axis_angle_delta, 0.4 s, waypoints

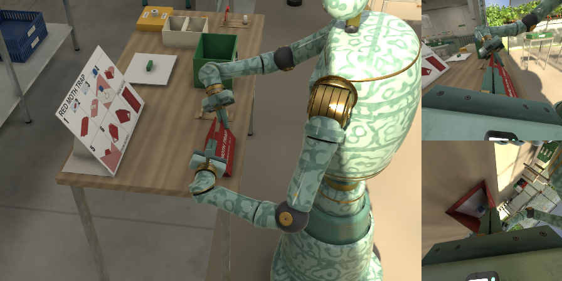R 438 22 70, -52 64 -57, -83 -21 52, 1. L 430 173 116, 26 -97 2, -91 -25 -33, 2. Base. Camera -34 1277 1201, 29 -69 -67, -93 -37 -2

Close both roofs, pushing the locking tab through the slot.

right position: 0.0 0.1 -0.1; rotation: -0.40 0.52 -0.76 0.4; gripper: 0.0
left position: -1.2 -0.5 -0.6; rotation: 0.33 -0.94 0.01 7.1; gripper: 0.0
base: 0.0 0.0 0.0
